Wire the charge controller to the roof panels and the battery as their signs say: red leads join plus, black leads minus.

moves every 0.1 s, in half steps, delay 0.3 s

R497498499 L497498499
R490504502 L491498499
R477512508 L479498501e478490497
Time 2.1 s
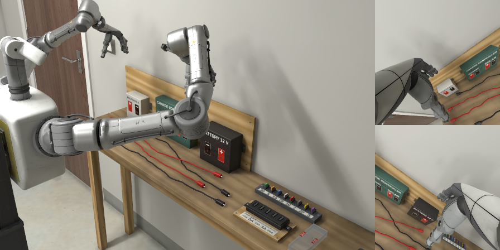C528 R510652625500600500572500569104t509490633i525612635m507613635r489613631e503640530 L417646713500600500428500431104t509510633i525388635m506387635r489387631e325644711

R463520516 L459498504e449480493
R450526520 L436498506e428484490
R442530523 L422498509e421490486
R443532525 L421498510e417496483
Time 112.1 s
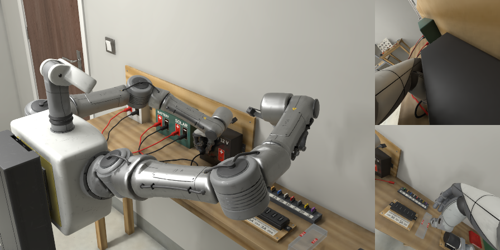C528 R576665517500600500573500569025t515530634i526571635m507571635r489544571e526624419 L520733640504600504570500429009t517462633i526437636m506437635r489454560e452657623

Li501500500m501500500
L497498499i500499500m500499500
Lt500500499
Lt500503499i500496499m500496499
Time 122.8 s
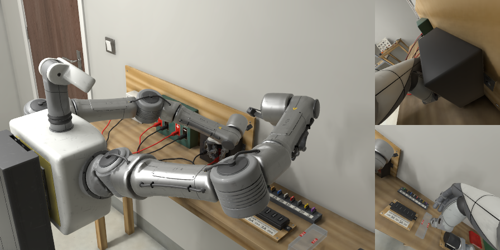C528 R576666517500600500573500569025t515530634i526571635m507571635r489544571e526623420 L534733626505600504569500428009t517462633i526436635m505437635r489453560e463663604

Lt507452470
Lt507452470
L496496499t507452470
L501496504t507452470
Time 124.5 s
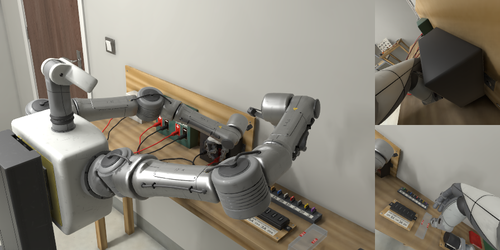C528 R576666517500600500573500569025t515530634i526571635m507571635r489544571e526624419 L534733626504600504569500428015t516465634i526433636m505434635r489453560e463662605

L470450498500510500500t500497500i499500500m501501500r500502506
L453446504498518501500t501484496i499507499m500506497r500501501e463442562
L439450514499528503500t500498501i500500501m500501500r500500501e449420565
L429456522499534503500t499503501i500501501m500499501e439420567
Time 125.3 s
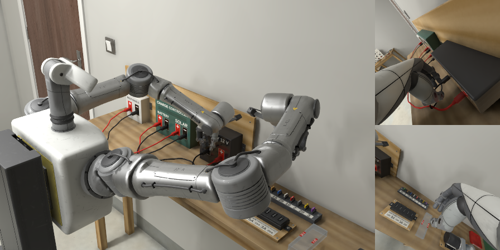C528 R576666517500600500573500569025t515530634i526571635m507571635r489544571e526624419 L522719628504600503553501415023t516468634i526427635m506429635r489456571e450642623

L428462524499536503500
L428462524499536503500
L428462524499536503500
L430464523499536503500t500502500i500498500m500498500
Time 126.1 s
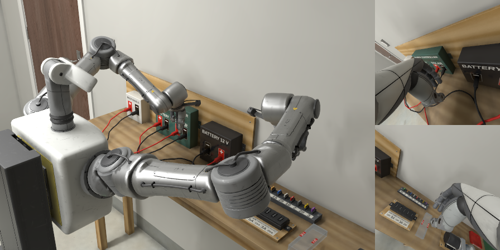C528 R576666517500600500573500569025t515530634i526571635m507571635r489544571e526623419 L492703638503600501501501400026t515471634i526428635m507428635r489456571e412624646

L430466525498536501500t498511500i500490500m500490500
L432466525498536501500i500493500m500493500
L433466527501536502500t499504499i500496500
L433468527501536502500
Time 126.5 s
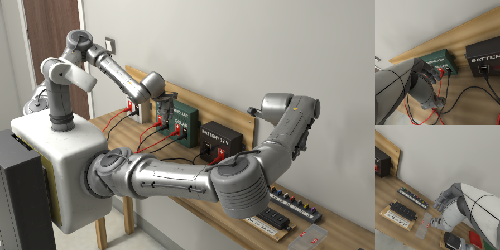C528 R576666517500600500573500569025t515530634i526571635m507571635r489544571e526623419 L477696644502600501473502404049t513482635i526416635m507416635r489456571e389620651

L432468525498536501500
L437468525498534501500
L446472520500530500500
L457478516501524502500
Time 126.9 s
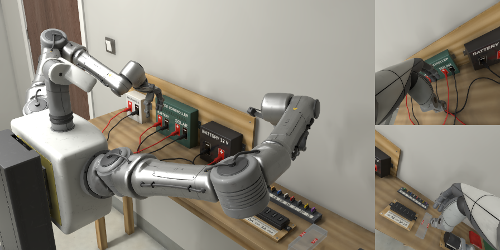C528 R576666517500600500573500569025t515530634i526571635m507571635r489544571e526624419 L463689649501600501448501415063t512489634i526409636m507409635r489456571e364620650

L470486511501516502500
L483492506498508501500
L492494503
hold
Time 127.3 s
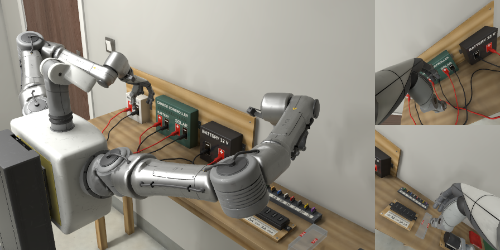C528 R576666517500600500573500569025t515530634i526571635m507571635r489544571e526624419 L452683654500600500430501429064t512489634i526409636m507409635r489456571e344621646

L497498499
hold
hold
hold
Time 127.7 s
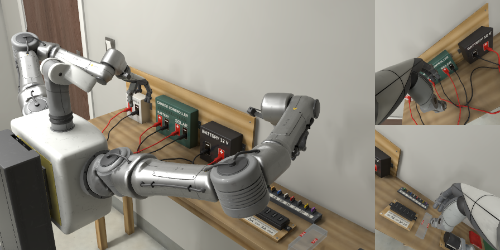C528 R576666517500600500573500569025t515530634i526571635m507571635r489544571e526623420 L450682655500600500427500431064t512489634i526409636m507409635r489456571e341621645

hold
hold
hold
hold
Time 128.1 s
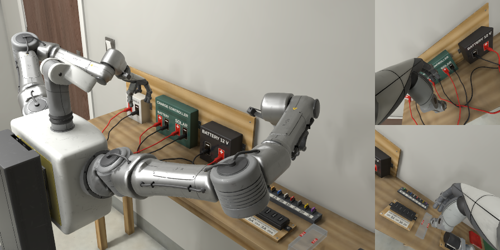C528 R576666517500600500573500569025t515530634i526571635m507571635r489544571e526624420 L450682655500600500428500431064t512489634i526409636m507409635r489456571e341621645

hold
hold
hold
hold
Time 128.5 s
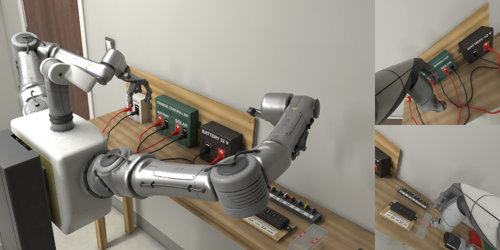C528 R576666517500600500573500569025t515530634i526571635m507571635r489544571e526624420 L450682655500600500428500431064t512489634i526409636m507409635r489456571e341621645

done
